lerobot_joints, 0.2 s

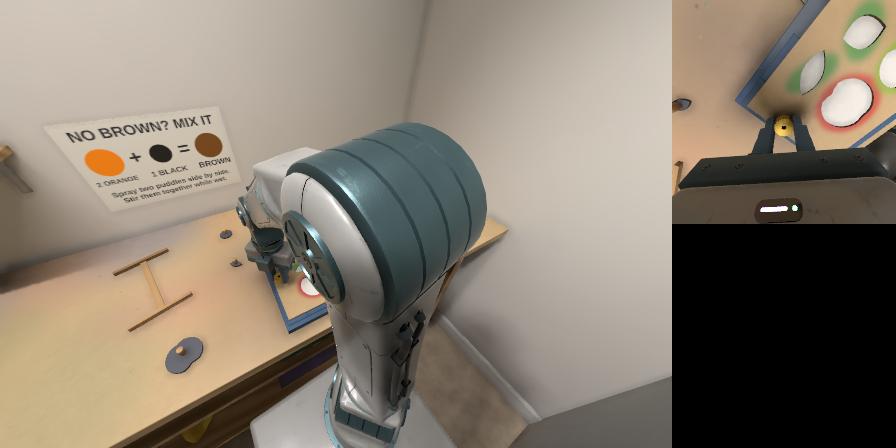R joints 49 -5 55 129 4 53 -130, 381 46 42, 1 -1 -100, -72 -69 0, 25. Torso joints 312. Base. Head -31 40. Camera -5 105 533, 65 -40 -65, -52 -85 0
{"j1.pos": 49.0, "j2.pos": -4.7, "j3.pos": 55.4, "j4.pos": 129.2, "j5.pos": 3.9, "j6.pos": 53.2, "j7.pos": -129.6, "grip.pos": 23, "t1.pos": 312.1, "forward.pos": 0.0, "left.pos": 0.0, "turn_left.pos": 0.0, "pan.pos": -31.4, "tilt.pos": 40.5}

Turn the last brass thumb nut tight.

{"j1.pos": 53.4, "j2.pos": -4.8, "j3.pos": 59.4, "j4.pos": 129.5, "j5.pos": 4.6, "j6.pos": 52.7, "j7.pos": -102.0, "grip.pos": 0, "t1.pos": 311.9, "forward.pos": 0.0, "left.pos": 0.0, "turn_left.pos": 0.0, "pan.pos": -31.4, "tilt.pos": 40.5}
